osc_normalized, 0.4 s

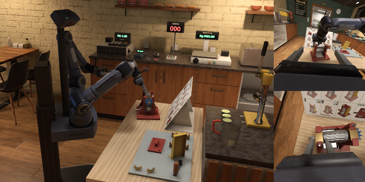R 562 57 161, 48 -13 -87, -25 -97 0, 38. L 327 204 266, 82 -57 -7, -56 -82 11, 110. Base. Camera -22 -1740 886, 26 90 -36, 96 -27 3

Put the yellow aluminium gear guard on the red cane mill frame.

[-0.078, -0.021, 0.253, 0.001, -0.015, -0.043, 0.31, 0.000, 0.000, 0.000, 0.000, 0.000, 0.000, -1.00, 0.000, 0.000, 0.000]
